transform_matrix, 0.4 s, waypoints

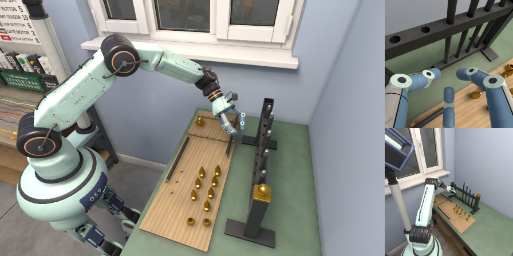R 589 327 208, 66 -44 -61, -72 -62 -32, 29, tips 0 -23 146, 19 11 147, -19 11 146. Base. Camera 646 -309 787, -27 69 -67, 95 32 -5
matrix: 0.237 -0.717 0.655 0.589 -0.646 -0.620 -0.445 0.327 0.725 -0.318 -0.611 0.208; gripper: 0.029; thumb: 0.000 -0.023 0.146; index: 0.019 0.011 0.147; middle: -0.019 0.011 0.146
base: 0.000 0.000 0.000

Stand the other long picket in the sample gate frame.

matrix: 0.162 -0.941 0.296 0.557 -0.948 -0.232 -0.219 0.369 0.275 -0.244 -0.930 0.141; index: 0.019 0.011 0.146; middle: -0.019 0.011 0.147
